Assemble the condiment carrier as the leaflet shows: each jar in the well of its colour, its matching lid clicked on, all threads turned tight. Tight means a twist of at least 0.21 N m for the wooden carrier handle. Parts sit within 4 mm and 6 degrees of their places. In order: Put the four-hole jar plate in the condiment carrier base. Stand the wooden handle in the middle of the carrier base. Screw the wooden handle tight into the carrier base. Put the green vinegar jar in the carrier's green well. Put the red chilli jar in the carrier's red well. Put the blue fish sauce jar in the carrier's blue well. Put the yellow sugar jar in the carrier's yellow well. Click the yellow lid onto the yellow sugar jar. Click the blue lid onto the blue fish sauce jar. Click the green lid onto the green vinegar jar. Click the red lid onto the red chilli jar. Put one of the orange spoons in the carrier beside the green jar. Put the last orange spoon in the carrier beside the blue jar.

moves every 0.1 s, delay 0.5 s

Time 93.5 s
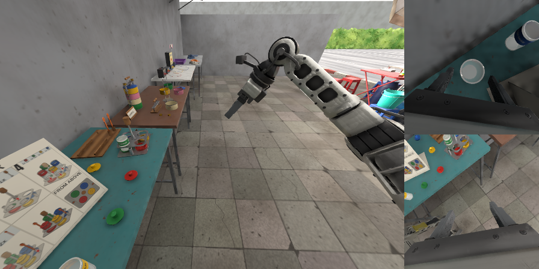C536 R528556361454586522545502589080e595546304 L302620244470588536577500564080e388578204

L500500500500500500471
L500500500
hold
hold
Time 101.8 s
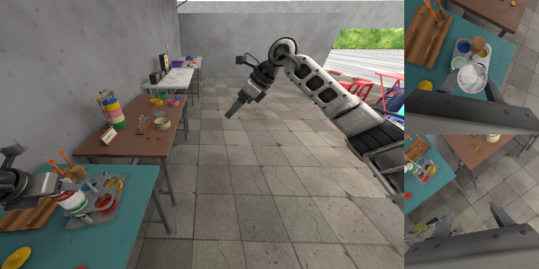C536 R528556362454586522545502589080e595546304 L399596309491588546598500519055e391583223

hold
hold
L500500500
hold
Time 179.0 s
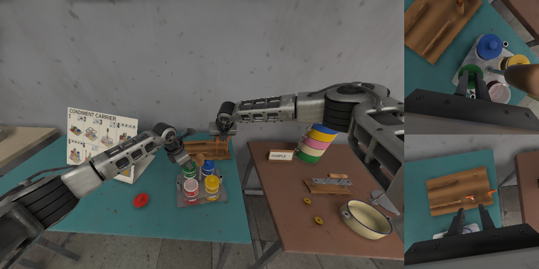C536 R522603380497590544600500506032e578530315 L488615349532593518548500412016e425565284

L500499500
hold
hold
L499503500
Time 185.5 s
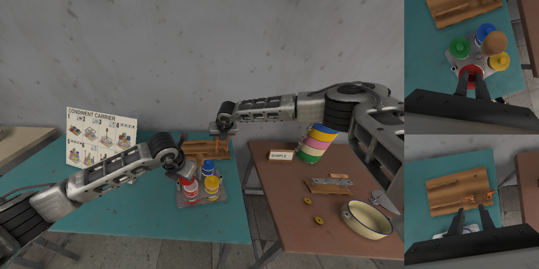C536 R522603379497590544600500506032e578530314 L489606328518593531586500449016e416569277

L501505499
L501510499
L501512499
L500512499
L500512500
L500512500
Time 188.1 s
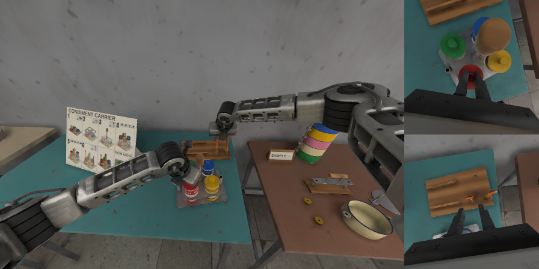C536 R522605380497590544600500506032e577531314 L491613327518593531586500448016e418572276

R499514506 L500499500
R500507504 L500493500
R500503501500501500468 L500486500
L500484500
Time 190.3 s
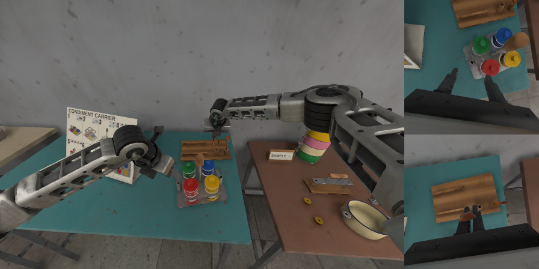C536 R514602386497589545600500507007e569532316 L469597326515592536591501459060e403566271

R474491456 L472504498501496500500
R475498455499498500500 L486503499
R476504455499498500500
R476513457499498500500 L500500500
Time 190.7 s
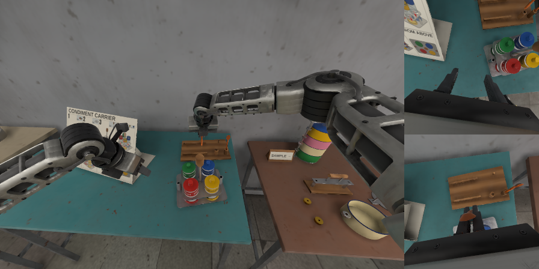C536 R499592372496588546600500509007e565525317 L446593324512591540595501469060e389561257

R477522461499498500500
R480531469498498500500e476512501
R484537477498498500500e478517501
R489533487499498500500
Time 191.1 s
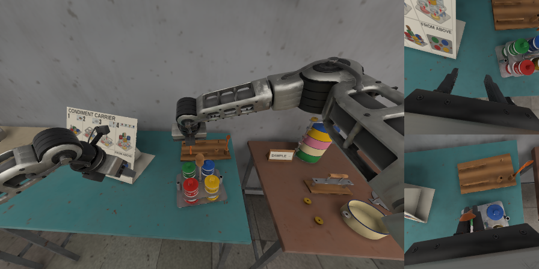C536 R488589353495589546599500512007e560520316 L435595324510590542596502474060e383560249

R494524494
R497513498499499500500
hold
hold
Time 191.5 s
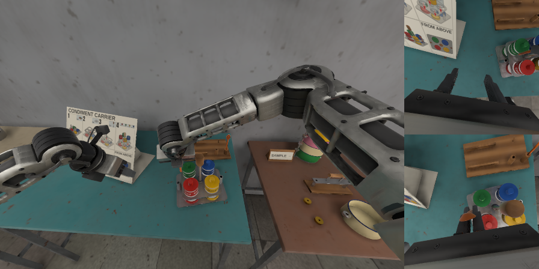C536 R479599338493589544599500515007e551523317 L435594324510590542596502474060e383559249

hold
hold
hold
R499506501
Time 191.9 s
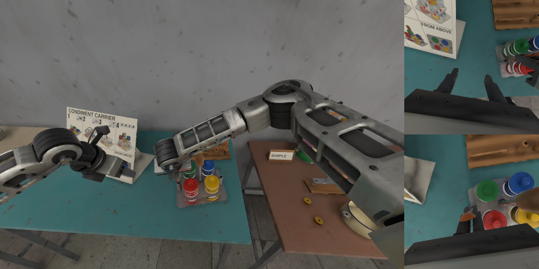C536 R476609335493590543599500516007e546530317 L435595324510590541596502474060e383560248

R499512501500501500500
R499517500
R499518500
R500520500
R500521500
R500519500
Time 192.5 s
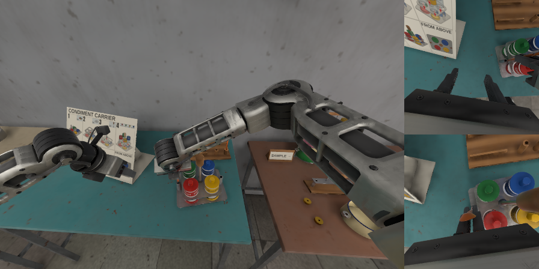C536 R476609335493590543599500516007e545530317 L435595324510590542596502474060e383560249

R500514500
R500508500
hold
hold
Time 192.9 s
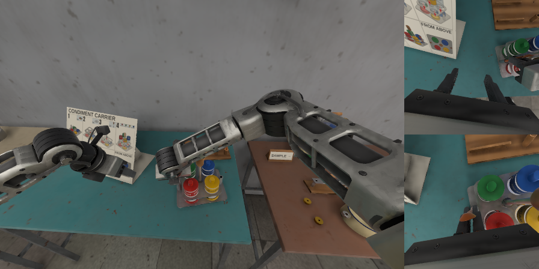C536 R476617335493590543599500516007e544536317 L435595324510590542596502474060e383560249

hold
hold
R500501500500500500517
hold
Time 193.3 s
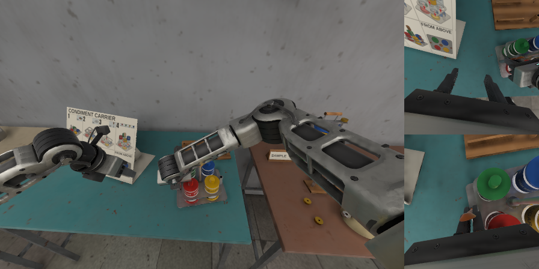C536 R476623336493590543599500516007e543540317 L435595324510590542596502474060e383560249

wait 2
R501493497
R501482492
R502470487e505478502
R505460483499499500500e507471501
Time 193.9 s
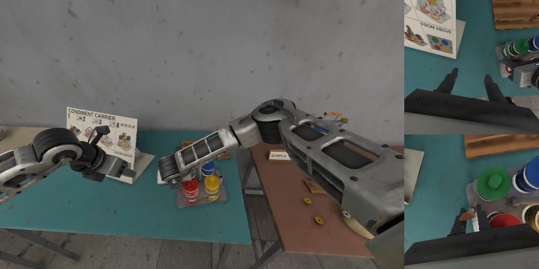C536 R476624335493590543599500516024e543540317 L435595324510590542596502474060e383560248

R508453484498497499500
R512450489498496499500
R516450497497495499508
R520451505497494499500
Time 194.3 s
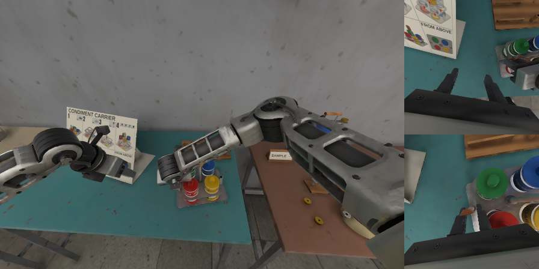C536 R476620334493590543599500516024e543538317 L435595324510590541596502474060e383560248

R524456513497494499500
R528463521498494499500e539480492
R531473529498494500500
R533484536498495500500
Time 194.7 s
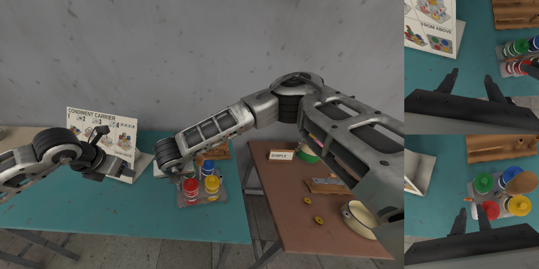C536 R479601328492591541598500519024e550524317 L435594324510590542596502474060e383560249

R534495540499495499500
R533503541500494499500
R533509541501494500500
R533514541501494500500
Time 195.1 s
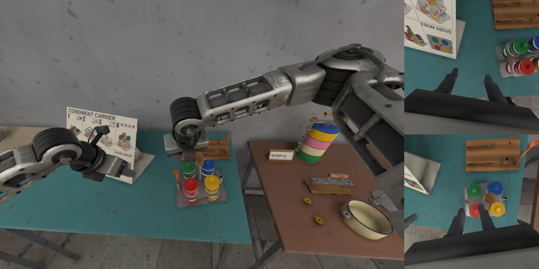C536 R489582333489592537596500528032e565514315 L435595324510590542596502474060e383560248

R533518539501494500500
R532520537502494501500e515513495
R533523535503494501500
R534525532503494501500
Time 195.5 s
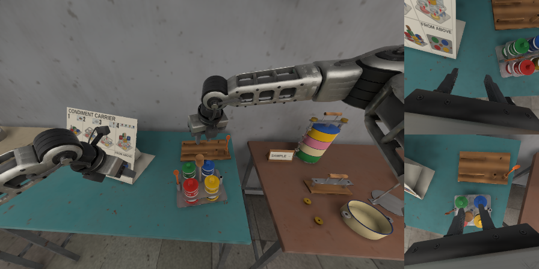C536 R504579349487593534593500536032e580516311 L435595324510590542596502474060e383560248

R534527528502495501500
R534528524502495501500
R531525518503495501500
R524520511503496501500
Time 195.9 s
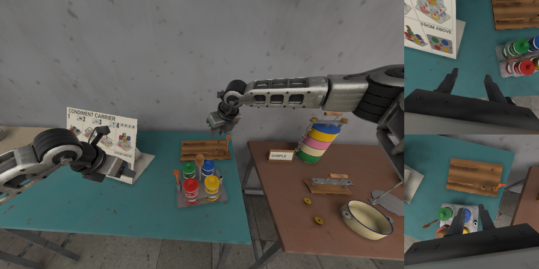C536 R518586366483592534590500544032e588523309 L435595324510590542596502474060e383560248

R514512506
R505505502
hold
hold
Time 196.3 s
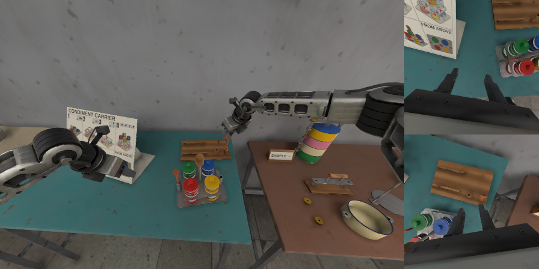C536 R533597378479591536586500551032e592530307 L435595324510590542596502474060e383560248

hold
hold
R497509504
R494519508500500501500
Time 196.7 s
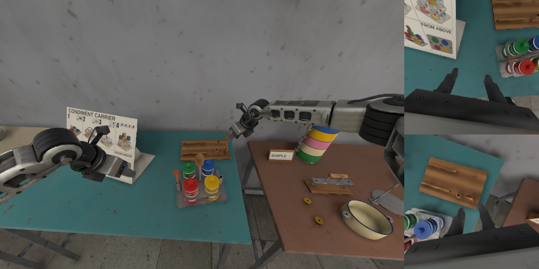C536 R540603381477590537584500554032e595534306 L435595324510590542596502474060e383560248

R493525510
R493526511
R493525510500500500500
R493523509
R495519508
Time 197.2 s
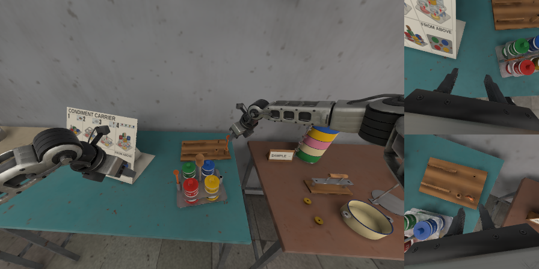C536 R539604382477590537584499554032e594534306 L435595324510590542596502474060e383560249

R496515506
R498508504
hold
hold
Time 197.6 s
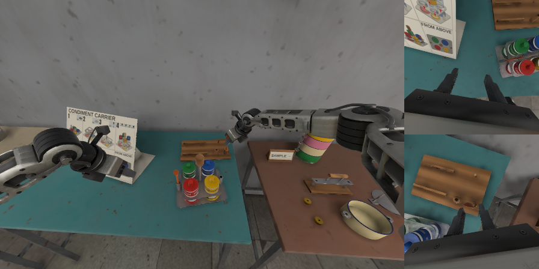C536 R536615386476590537584500554032e587541310 L435595324510590542596502474060e383560248

R500499500500500500468
hold
hold
hold
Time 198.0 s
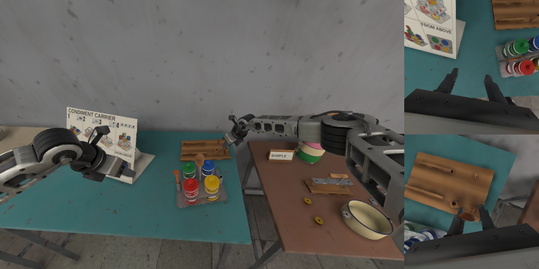C536 R535622389476590537584500554032e582545311 L435595324510590542596502474060e383560248

hold
hold
R500489500
R500476499e506483500
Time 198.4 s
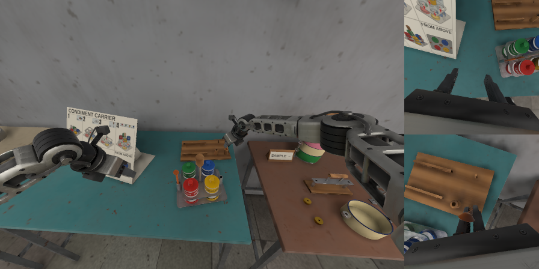C536 R535622389476590537584500554007e582545311 L435595324510590542596502474060e383560248

R499463496 L500500500
R498458490500499500500
R494464477499498500500
R490476463499497500500
R487488454500496500500
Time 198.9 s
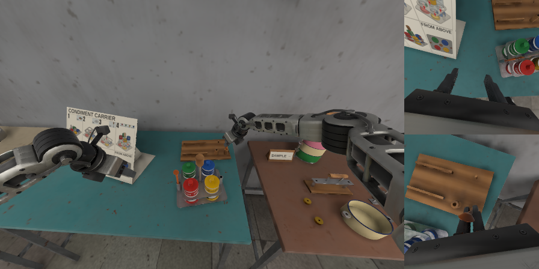C536 R535619389476590537584500554007e583544311 L435595324510590541596502474060e383560248

R486497451500497500500
R486504451499497500500
R486509452499497500500
R487513454500497500500
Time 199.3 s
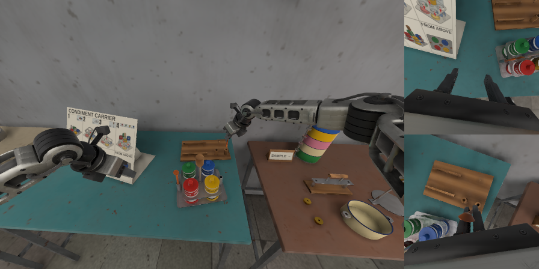C536 R533603382475590536583500556007e589534309 L435595324510590541596502474060e383560248

R488515458500497500500e506503496
R491513467499497500500e501501499
R493509477e501504500
R496505488e500504500
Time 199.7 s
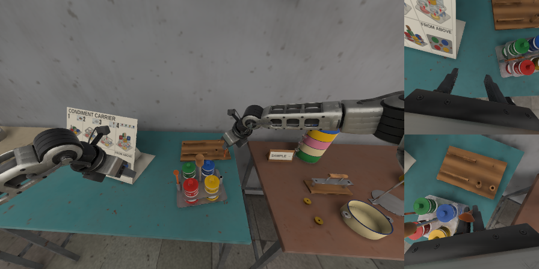C536 R527602361474590535580500560007e598531304 L435595324510590541596502474060e383560248

Re500501500
hold
hold
hold
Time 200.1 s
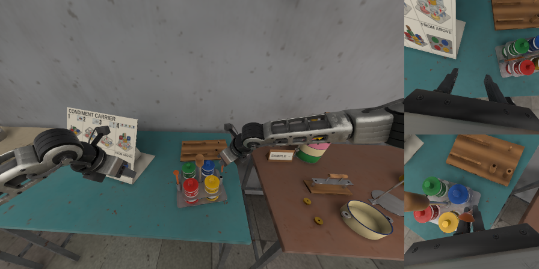C536 R522608345472590534578500563007e600532302 L435595324510590541596502474060e383560249

R501506501500499500500
R501513501
R501518500
R500519500
R500520500
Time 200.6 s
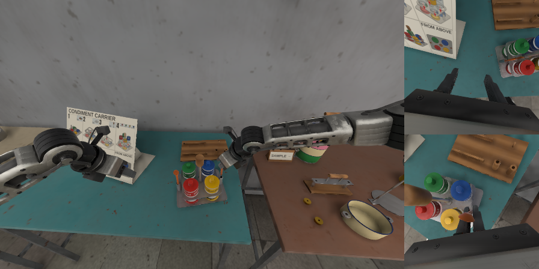C536 R522608343472590534578500563007e600533302 L435595324510590542596502474060e383560248

R500521500
R500519500
R500514500e497505502
R500507500e497501502
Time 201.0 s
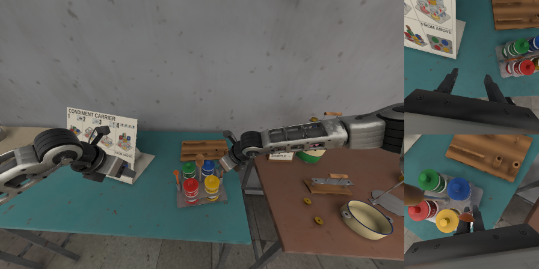C536 R522614343472590533577500564007e600535302 L435595324510590541596502474060e383560248

R500502500e499498501
hold
hold
hold
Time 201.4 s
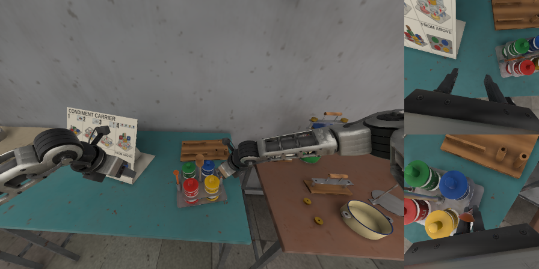C536 R522622343472590533577500564007e598540303 L435595324510590542596502474060e383560248

R500501500500500500517
hold
hold
hold
R501498499
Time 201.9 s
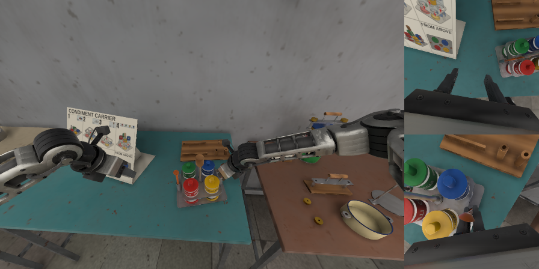C536 R522624343472590534577500564007e597540304 L435595324510590542596502474060e383560248

R503489496
R507477492
R511465487500499499500
R514458484499498498500
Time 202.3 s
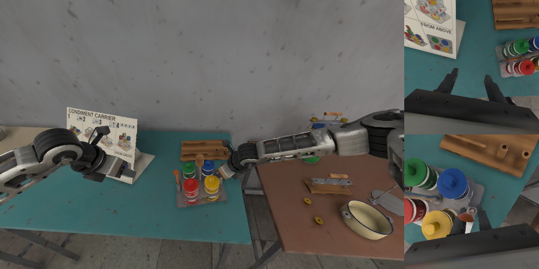C536 R522624343472590534577500564024e597540304 L435595324510590541596502474060e383560248

R513455483497497497500
R513453483495497496540
R513452484494497495540e512478486
R512452484494496495540e508480488
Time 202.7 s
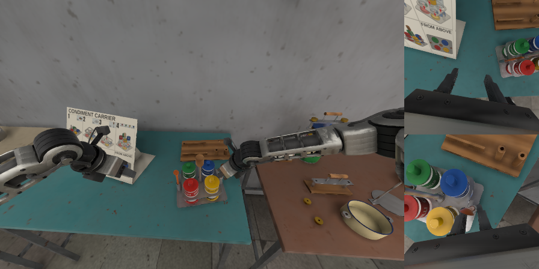C536 R523619341472590534577500564024e600538302 L435595324510590541596502474060e383560248

R511453485494496495540e507483489
R511457486495496495540e505487491
R509465489496497496540e504489493
R506476492497498497510e502491496
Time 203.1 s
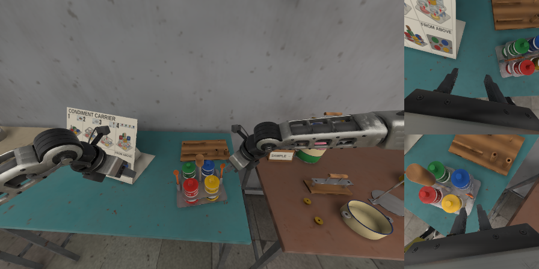C536 R529600334474592530575500566024e608530294 L435595324510590542596502474060e383560248

R503488496
R501496499
hold
hold
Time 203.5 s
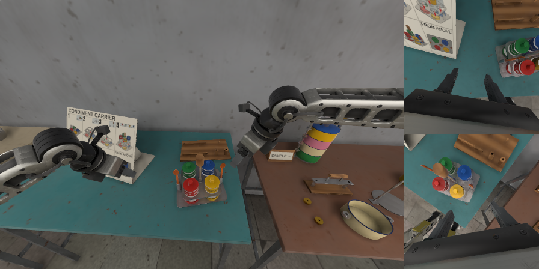C536 R534580328480596521571500570100e612522289 L435595324510590541596502474060e383560249

hold
hold
hold
R500500500
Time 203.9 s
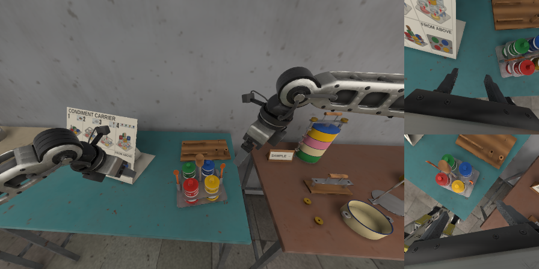C536 R536573326482597518570500572110e613520288 L435595324510590542596502474060e383560248

hold
hold
hold
hold
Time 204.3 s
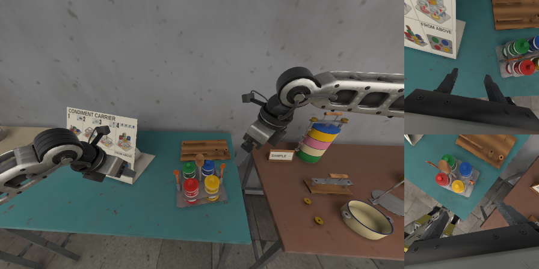C536 R536573326482597518570500571110e613520288 L435595324510590541596502474060e383560248

hold
hold
hold
hold
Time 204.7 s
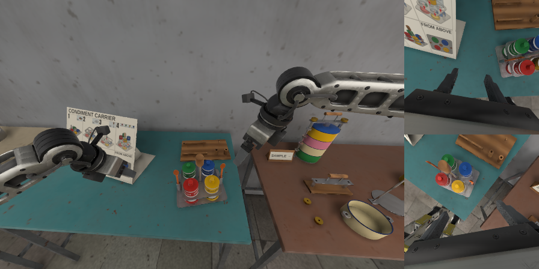C536 R536573326482597518570500571110e612520288 L435595324510590541596502474060e383560248

done
